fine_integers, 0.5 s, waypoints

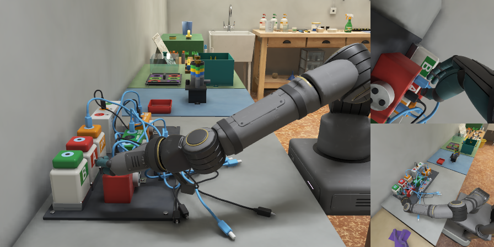R 624 208 102, 46 -84 -29, 87 49 -2, 21, tips 13 23 104, 18 56 105, 3 56 105. Base. Camera 476 863 415, 0 -94 -33, -100 0 0
62398,20779,10179,9621,16807,-7425,2052,1263,2280,10444,1768,5588,10543,304,5597,10498,0,0,0

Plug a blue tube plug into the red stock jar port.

61537,22286,10874,9635,16820,-7417,2858,1261,1868,10443,1772,5995,10542,381,5985,10532,3,-2,0
